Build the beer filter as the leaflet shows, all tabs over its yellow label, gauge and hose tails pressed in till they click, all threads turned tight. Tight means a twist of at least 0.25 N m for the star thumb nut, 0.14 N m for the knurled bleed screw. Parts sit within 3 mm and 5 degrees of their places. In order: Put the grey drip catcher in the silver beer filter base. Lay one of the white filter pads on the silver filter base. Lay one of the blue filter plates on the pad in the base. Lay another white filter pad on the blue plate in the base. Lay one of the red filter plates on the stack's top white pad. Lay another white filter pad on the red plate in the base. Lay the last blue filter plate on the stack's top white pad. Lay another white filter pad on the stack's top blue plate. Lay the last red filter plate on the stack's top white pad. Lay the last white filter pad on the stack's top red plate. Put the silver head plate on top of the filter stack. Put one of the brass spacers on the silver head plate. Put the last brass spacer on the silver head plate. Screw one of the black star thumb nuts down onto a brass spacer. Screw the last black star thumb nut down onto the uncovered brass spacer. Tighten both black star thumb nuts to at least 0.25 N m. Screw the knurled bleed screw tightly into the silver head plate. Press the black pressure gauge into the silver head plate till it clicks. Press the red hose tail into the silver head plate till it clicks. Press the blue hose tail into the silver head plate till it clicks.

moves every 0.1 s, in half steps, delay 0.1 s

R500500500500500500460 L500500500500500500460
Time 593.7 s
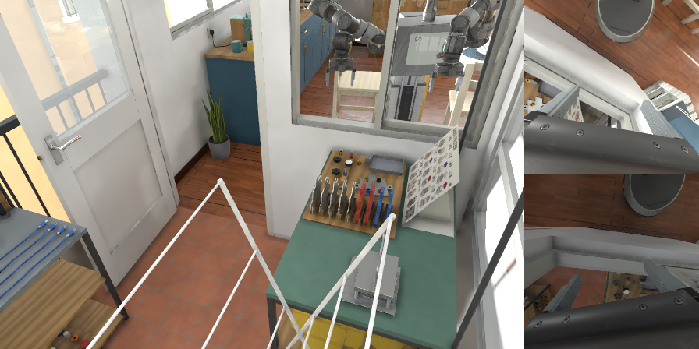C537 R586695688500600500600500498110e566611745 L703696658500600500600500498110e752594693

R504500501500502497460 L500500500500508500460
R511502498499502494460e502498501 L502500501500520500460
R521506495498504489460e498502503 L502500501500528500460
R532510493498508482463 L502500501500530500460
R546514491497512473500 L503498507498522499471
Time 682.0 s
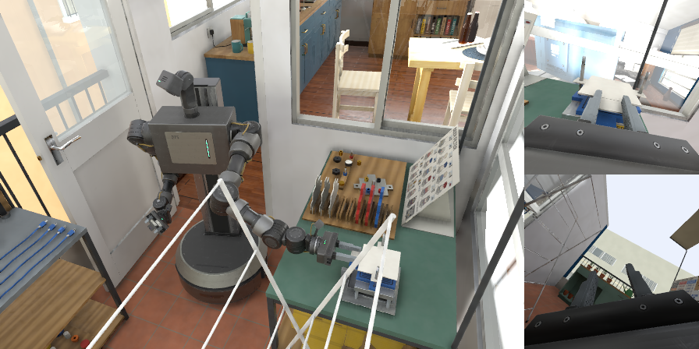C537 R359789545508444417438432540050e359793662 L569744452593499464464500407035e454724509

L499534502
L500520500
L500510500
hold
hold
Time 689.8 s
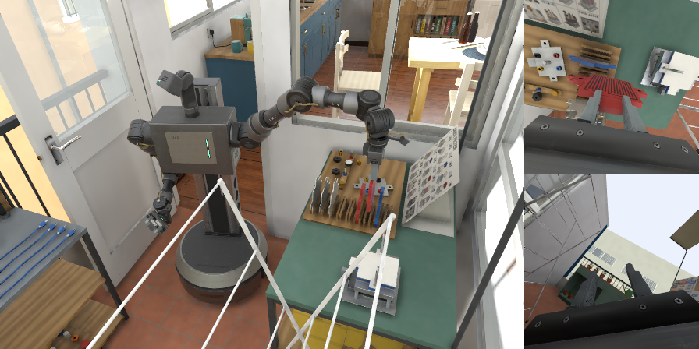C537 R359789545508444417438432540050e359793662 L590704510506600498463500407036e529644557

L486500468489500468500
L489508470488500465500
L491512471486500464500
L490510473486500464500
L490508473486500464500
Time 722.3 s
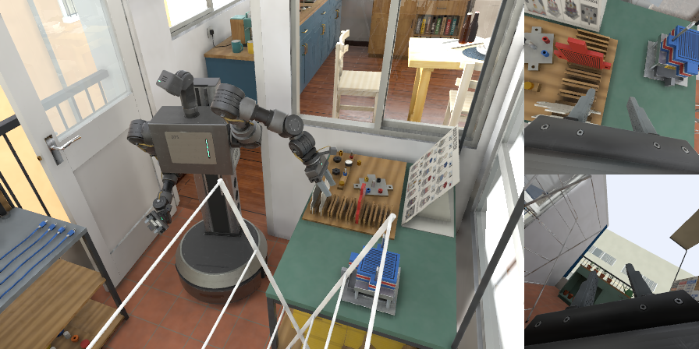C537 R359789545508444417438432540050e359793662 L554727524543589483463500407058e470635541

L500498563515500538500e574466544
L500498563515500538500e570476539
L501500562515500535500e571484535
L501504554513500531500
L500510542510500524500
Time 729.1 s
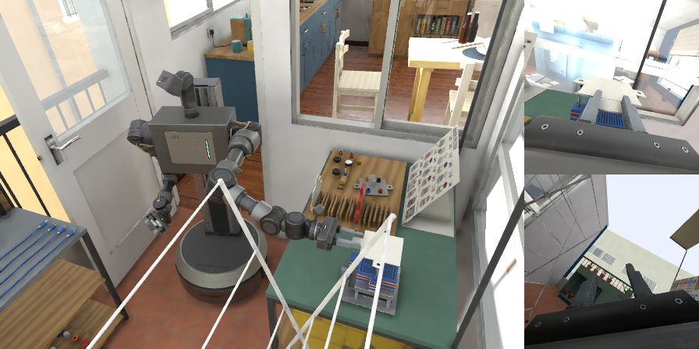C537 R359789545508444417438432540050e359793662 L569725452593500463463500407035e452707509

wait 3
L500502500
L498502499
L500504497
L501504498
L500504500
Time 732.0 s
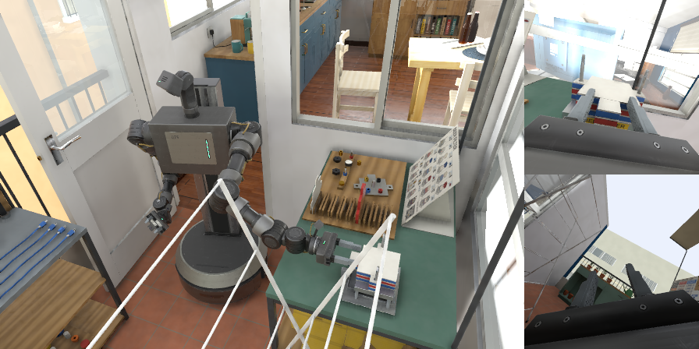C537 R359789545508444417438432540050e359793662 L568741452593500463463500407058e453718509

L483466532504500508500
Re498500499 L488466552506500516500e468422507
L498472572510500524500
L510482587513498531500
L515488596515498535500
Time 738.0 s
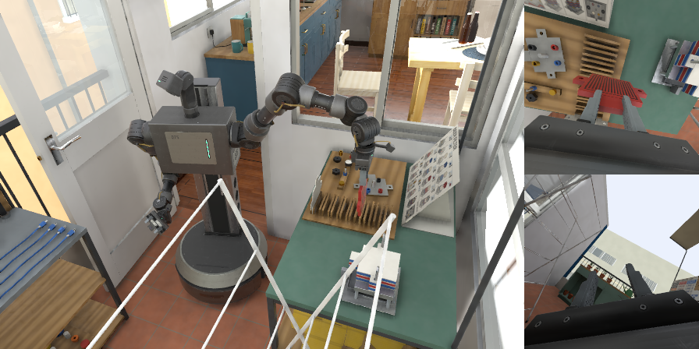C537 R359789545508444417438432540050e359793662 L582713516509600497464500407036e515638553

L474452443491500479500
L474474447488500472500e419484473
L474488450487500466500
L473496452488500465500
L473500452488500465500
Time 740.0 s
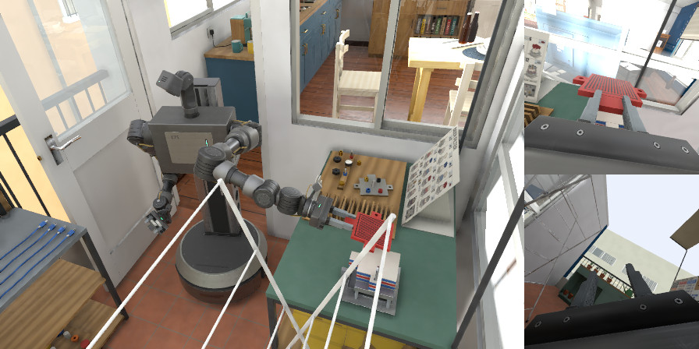C537 R359789545508445417438432540050e359793662 L565717458593511464464500407036e447693512

L523542460492500480500e538582478
L512524479495500487500
L505512493
L501502498
L500500500
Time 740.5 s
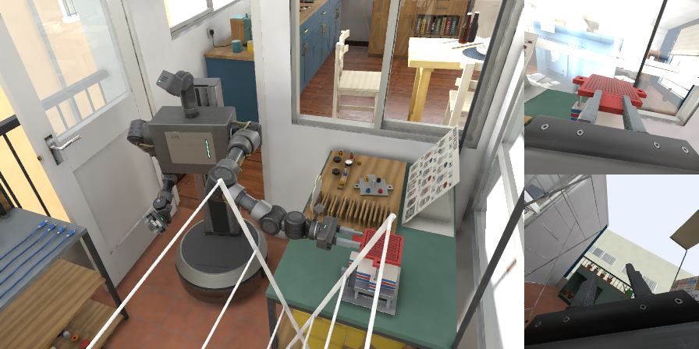C537 R359789545508444417438432540050e359793662 L569724452593500464464500407036e452705509

hold
hold
hold
L500498500
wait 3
L500500500500500497500
L500502500
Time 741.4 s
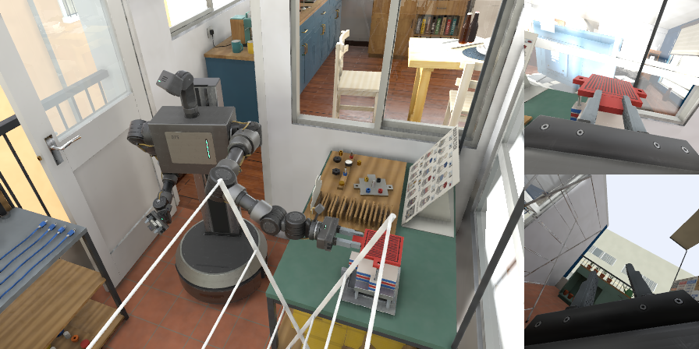C537 R359789545508444417438432540050e359793662 L569724452593500464464500407036e453705509

L500504500
hold
L499502502
L499504502
L500510500
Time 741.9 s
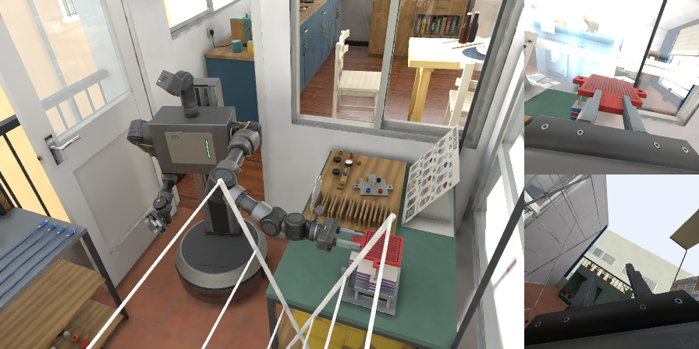C537 R359789545508444417438432540050e359793662 L569726452593500464464500407036e453707509

L500518500
L500528500
L500536500
L500542500
L499542502
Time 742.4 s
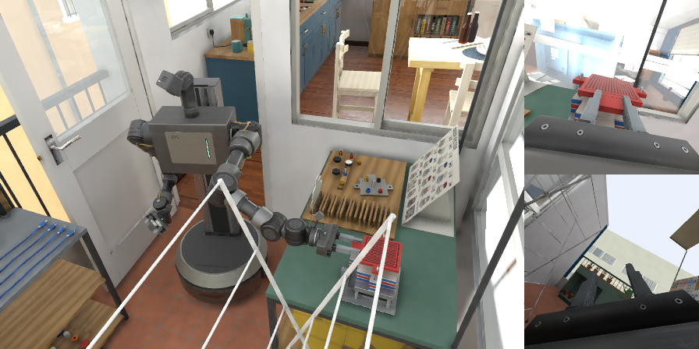C537 R359789545508444417438432540050e359793662 L569733452593500464464500407036e453711508

L499536502
L500528500
L502518501
L502510501
L499504502
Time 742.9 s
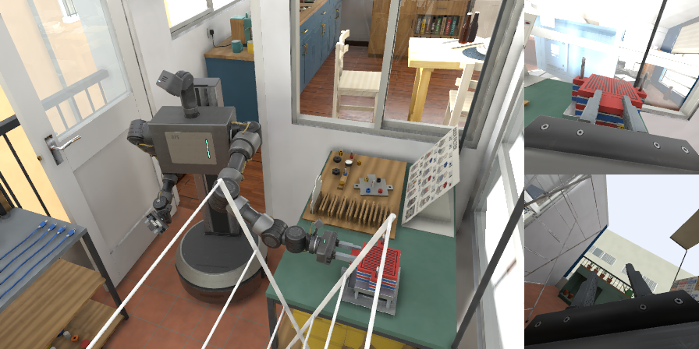C537 R359789545508444417438432540050e359793662 L569741452593500464464500407036e454718508

hold
hold
hold
L500500500500500500522
hold
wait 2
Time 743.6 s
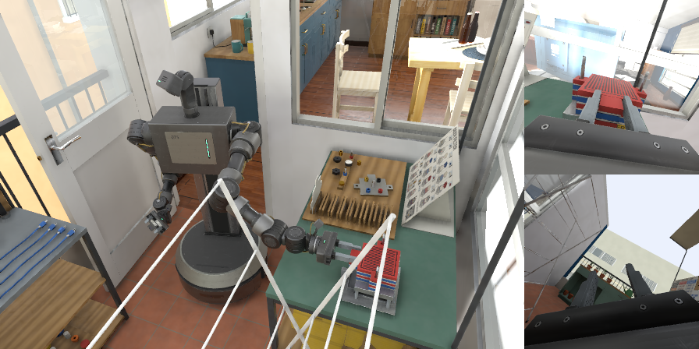C537 R359789545508444417438432540050e359793662 L569741452593500464464500407045e454718509

hold
hold
L497494500
L490486503
L482474512500500503500
L477466523504500508500
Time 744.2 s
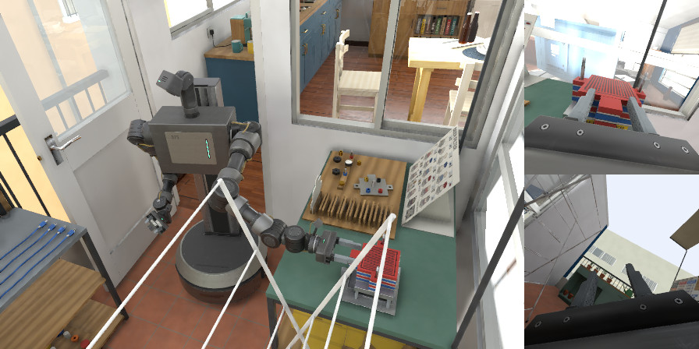C537 R359789545508444417438432540050e359793662 L568740452593499464464500407058e453717509

L473466535507500515500e464426509
L474476548508500523500
L481488555511500530500
L483498559515500535500
L484502562515500538500
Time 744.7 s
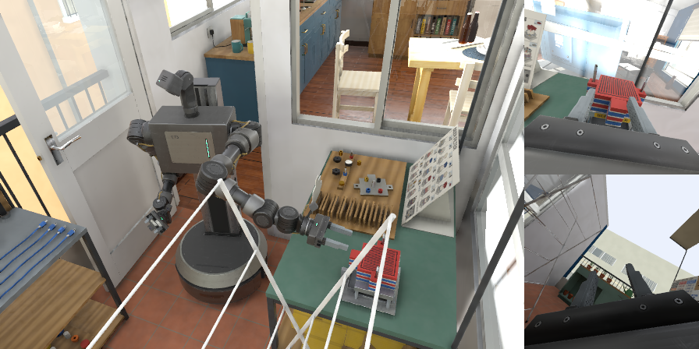C537 R359789545508444417438432540050e358792662 L561733464591520464464500407058e444693513

L484502565514500539500
L484502565515498538500e519398528
L482502563515498538500e527400531
L482502563515500538500e535404534
L485500567514500536500
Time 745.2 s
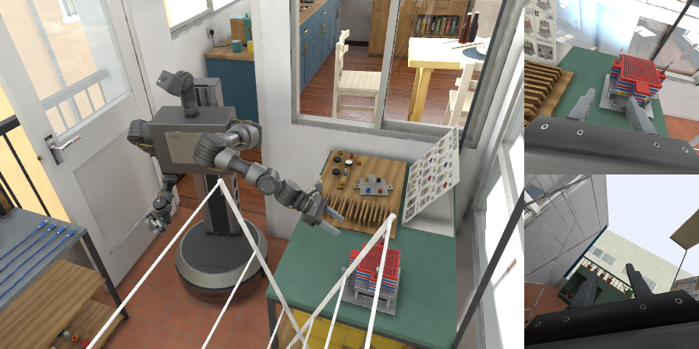C537 R359789545508444417438432540050e359793662 L556734481578554470464500407058e448667521

L484498575515500538500
L484496582515500538500
L486494590515500538500e558416550
L488492597515498538500e563418556
L490490601515498538500
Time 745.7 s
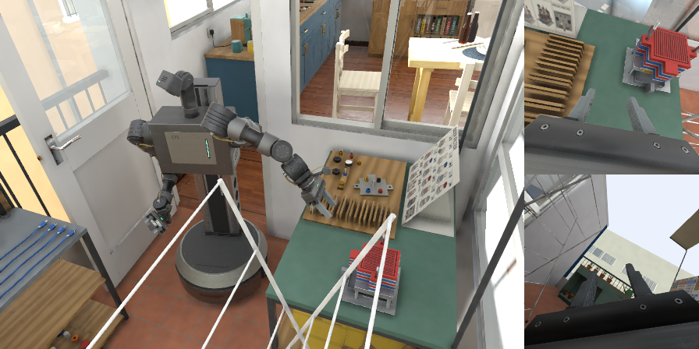C537 R359789545508444417438432540050e359793662 L552733500557579477463500407058e458648530

L489490602515500538500
L489488602515500538500
L489488602515498538500e564452562
L489488602516498536500e562458558
L489488602516498536500e560466554
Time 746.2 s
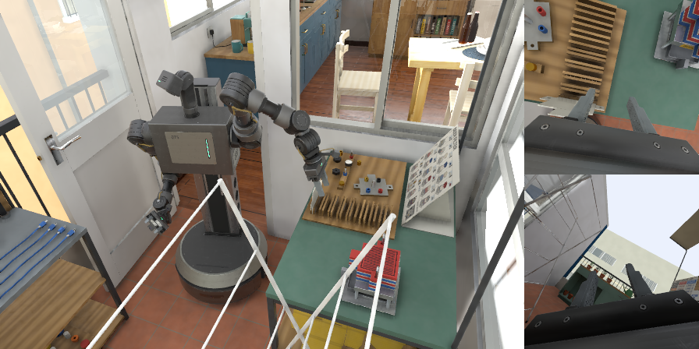C537 R359789545508444417438432540050e359793662 L548730527527596488463499407058e474632546

L491494589514500532500e553478542
L492500570512500525500e544490528
L497504547510498517500e530496513
L500508524
L501506508503500502500
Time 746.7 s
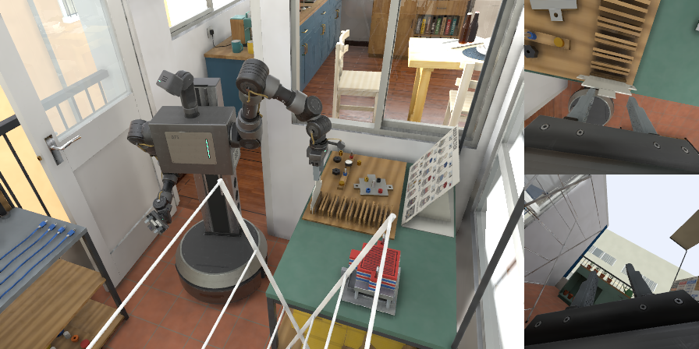C537 R359789545508444417438432540050e359793662 L545729548501600499464499407058e487626557

L500504503
hold
hold
hold
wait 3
L500506500
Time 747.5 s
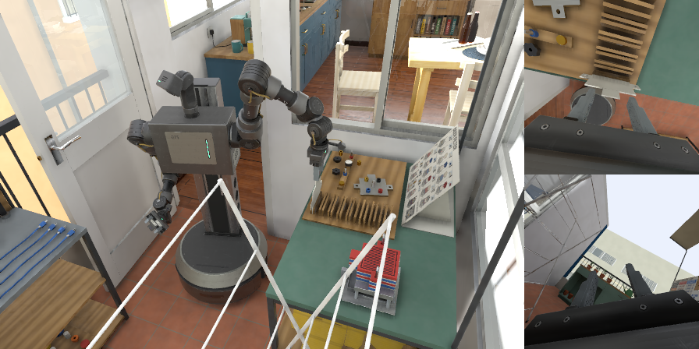C537 R359789545508444417438432540050e359793662 L545730549500600500463500407058e488627556

L500514503
L500526503
L500534500
L500536500
L500532500
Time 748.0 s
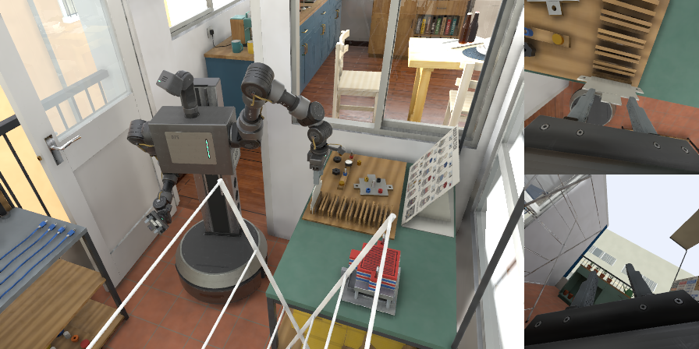C537 R359789545508444417438432540050e359793662 L546736549500600500463500407058e490629553

L500522500
L500512500
hold
hold
L499500502500500500460
L499500502500500500460
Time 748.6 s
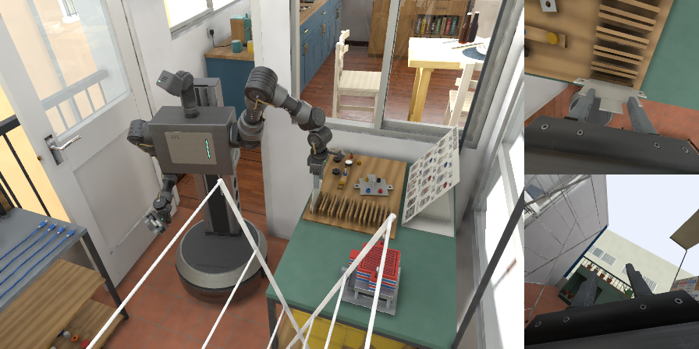C537 R359789545508444417438432540050e359793662 L546741549500600500463500407058e493631550

L500500500500500500460
L500500500500500500460
L500500500500500500490
L500500500500500500490
L500498500500500500490
L500490497
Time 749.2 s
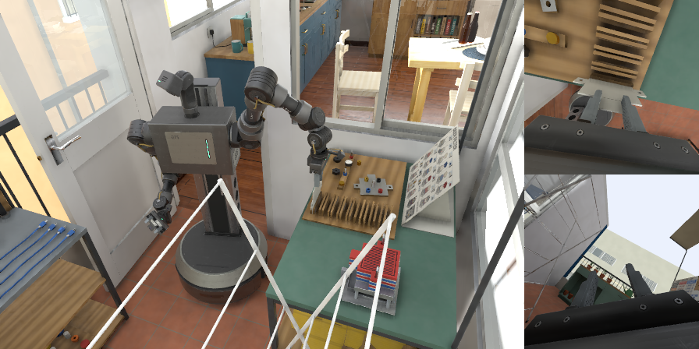C537 R359789545508444417438432540050e359793662 L546741549500600500463500407035e493631550

L497480493
L491466479500500497500
L486456461498500496500e458484515
L479452439497500493500e449486510
L475454421495500489500e440492502
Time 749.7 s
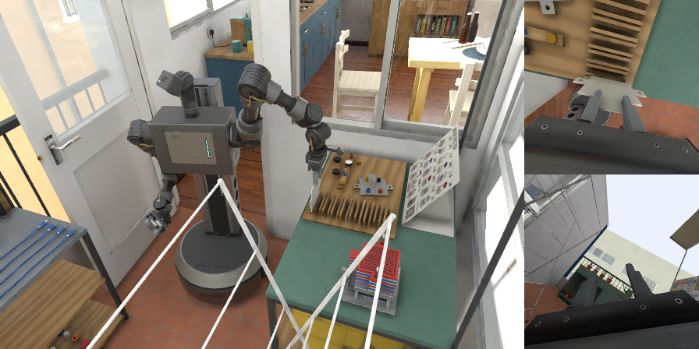C537 R359789545508444417438432540050e359793662 L543733543501600500463500407035e488629552

L476460412493500485500
L480466413493500483500
L494472418489500478500
L505476420487500474500
L511478425487500469500
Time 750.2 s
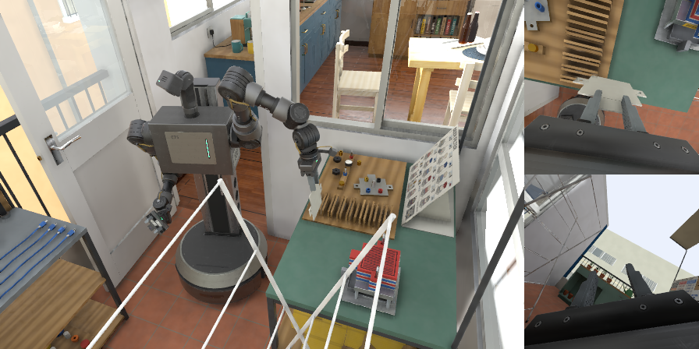C537 R359789545508444417438432540050e359793662 L540723518521597492464500407035e469630549

L517478427487500466500e446524477
L519476428485500465500e448528476
L519476428485500465500e446534472
L518478429486500464500e449538469
L517476427486500464500
